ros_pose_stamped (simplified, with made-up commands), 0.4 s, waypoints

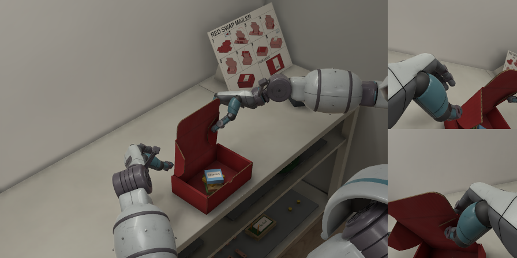R 797 -146 175, 0 82 -58, 100 0 1, 3, tips 23 39 152, 29 61 153, 6 63 153. L 796 82 166, 0 -82 -57, -100 0 0, 50, tips 21 -23 154, 30 -94 155, 6 -94 154. Base. Camera -90 835 1154, 56 -57 -60, -71 -70 0
right_pose: {position: {x: 0.7967, y: -0.1464, z: 0.1752}, orientation: {x: -0.626, y: -0.630, z: -0.327, w: 0.324}}
right_gripper: {position: 0.0028}
right_thumb: {thumb_x: 0.0230, thumb_y: 0.0390, thumb_z: 0.1517}
right_index: {index_x: 0.0288, index_y: 0.0613, index_z: 0.1531}
right_middle: {middle_x: 0.0060, middle_y: 0.0633, middle_z: 0.1532}
left_pose: {position: {x: 0.7963, y: 0.0818, z: 0.1664}, orientation: {x: 0.627, y: -0.624, z: 0.330, w: 0.329}}
left_gripper: {position: 0.0504}
left_thumb: {thumb_x: 0.0212, thumb_y: -0.0228, thumb_z: 0.1537}
left_index: {index_x: 0.0298, index_y: -0.0937, index_z: 0.1547}
left_middle: {middle_x: 0.0062, middle_y: -0.0935, middle_z: 0.1544}
base: {forward: 0.0000, left: 0.0000, turn_left: 0.000}

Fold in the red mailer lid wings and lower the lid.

right_pose: {position: {x: 0.7965, y: -0.1463, z: 0.1674}, orientation: {x: -0.628, y: -0.629, z: -0.324, w: 0.324}}
right_gripper: {position: 0.0000}
right_thumb: {thumb_x: 0.0207, thumb_y: 0.0611, thumb_z: 0.1444}
right_index: {index_x: 0.0284, index_y: 0.0465, index_z: 0.1467}
right_middle: {middle_x: 0.0066, middle_y: 0.0539, middle_z: 0.1481}
left_pose: {position: {x: 0.8077, y: 0.0702, z: 0.1663}, orientation: {x: 0.631, y: -0.622, z: 0.331, w: 0.324}}
left_gripper: {position: 0.0505}
left_thumb: {thumb_x: 0.0220, thumb_y: -0.0228, thumb_z: 0.1532}
left_index: {index_x: 0.0298, index_y: -0.0937, index_z: 0.1548}
base: {forward: -0.0001, left: 0.0000, turn_left: 0.000}
